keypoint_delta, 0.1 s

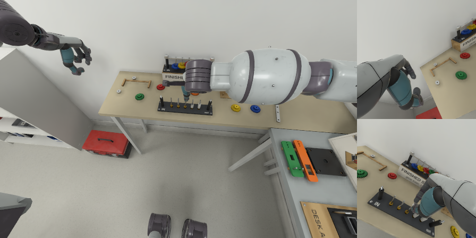R 39 476 437, -4 100 5, 9 -4 100, 0, tips 22 44 154, 24 73 155, 8 55 80. L -408 371 502, -1 100 1, -10 1 -100, 18, tips 24 -31 133, 26 -85 136, 9 -54 93. Base. Camera 576, 0 84 54, 100 0 0

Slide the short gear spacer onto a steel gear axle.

R498522499t501507498i501493498m500500500 L500500500500500495500500504t500499499i500500500m499500500 B500500500
